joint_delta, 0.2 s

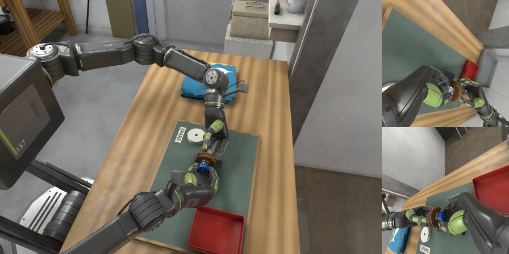R joints 75 32 -74 85 -91 35 -95, 593 30 95, -11 95 -29, 92 -1 -39, 21, tips 16 30 124, 24 65 125, 6 66 125, -10 40 61, -21 40 55. L joints 85 39 -84 65 132 -63 75, 595 94 94, -23 -97 -12, -52 2 85, 15, tips 14 -32 124, 23 -62 125, 6 -63 124, -10 -43 56, -22 -42 51. Torso joints 238. Base. Camera 664 -398 742, -16 65 -74, 97 25 1

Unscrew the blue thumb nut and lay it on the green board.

R447524501556317350493485t501516495i498491497m500493497r500500498l500500498 L521413477328558319575485t502484495i499508497m500509496r500500500l501500500 B500500500
